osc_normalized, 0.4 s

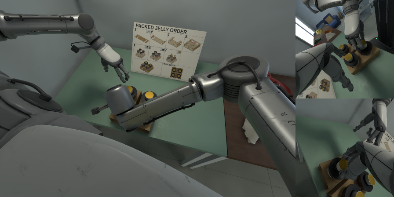R 329 303 129, 0 0 -100, 71 71 0, 36, tips 14 24 134, 26 75 136, 7 76 135, -11 45 62. L 438 396 181, 0 0 -100, 0 100 0, 104, tips 9 10 133, 25 -108 136, 7 -113 135, -11 -44 71. Base. Head 28 57. Camera 116 37 668, 48 26 -84, 47 -88 0

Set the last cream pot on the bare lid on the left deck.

[0.001, 0.000, -0.052, 0.000, 0.000, 0.000, 0.59, -0.006, 0.005, 0.000, 0.000, 0.000, 0.000, 0.000, 0.000, 0.000, 0.000, 0.000, 0.000, 0.000, 0.000, 0.000, 0.000, 0.000, 0.000, -1.00, 0.000, 0.000, 0.000, 0.000, 0.000, 0.000, 0.000, 0.000, 0.000, 0.000, 0.000, 0.000, 0.000, 0.000, 0.000, 0.000, 0.000]
